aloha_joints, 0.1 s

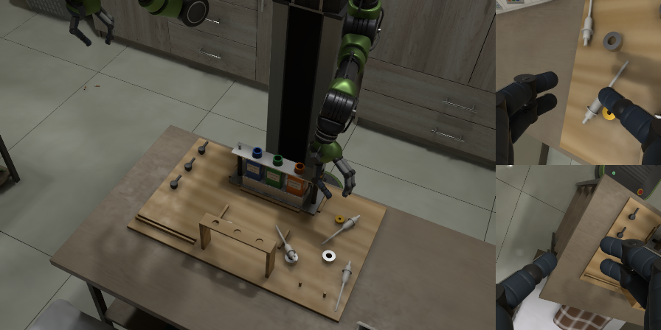R joints 23 17 120 -18 -109 -157, 479 -410 423, -8 12 -99, -56 82 14, 40, tips 0 -29 145, 12 28 147, -12 28 146. L joints 10 -13 105 10 -71 68, 473 340 175, 41 55 -72, 10 -82 -57, 38, tips 0 28 146, 12 -27 147, -12 -27 147. Torso joints 835. Base. Camera 1435 557 1298, -61 -31 -73, -46 89 1
[0.182, -0.224, 1.829, 0.180, -1.237, 1.181, 0.30, 0.000, 0.028, 0.146, 0.012, -0.027, 0.147, -0.012, -0.027, 0.147, 0.396, 0.296, 2.099, -0.307, -1.897, -2.741, 0.32, 0.000, -0.029, 0.145, 0.012, 0.028, 0.147, -0.012, 0.028, 0.146, 0.835, 0.000, 0.000, 0.000]

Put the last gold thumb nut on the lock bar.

[0.210, -0.202, 1.734, 0.243, -1.069, 1.538, 0.30, 0.000, 0.028, 0.146, 0.012, -0.028, 0.147, -0.012, -0.027, 0.147, 0.396, 0.296, 2.099, -0.307, -1.897, -2.741, 0.31, 0.000, -0.028, 0.145, 0.012, 0.028, 0.147, -0.012, 0.027, 0.146, 0.835, 0.000, 0.000, 0.000]
